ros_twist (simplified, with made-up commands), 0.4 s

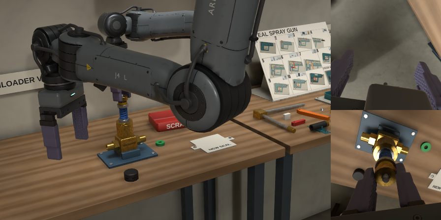R 508 -307 1048, -5 1 -100, -23 -97 0, 31. L 439 90 1071, 0 0 -100, 0 -100 0, 94. Base. Camera -50 794 1421, 34 -88 -33, -94 -34 -5

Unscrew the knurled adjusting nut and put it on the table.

right_twist: {linear: {x: 0.000, y: 0.000, z: 0.000}, angular: {x: 0.00, y: 0.00, z: 0.49}}
right_gripper: {position: 0.043}
left_twist: {linear: {x: 0.000, y: 0.000, z: 0.000}, angular: {x: 0.00, y: 0.00, z: 0.00}}
left_gripper: {position: 0.094}
cmd_vel: {linear: {x: 0.000, y: 0.000}, angular: {z: 0.000}}
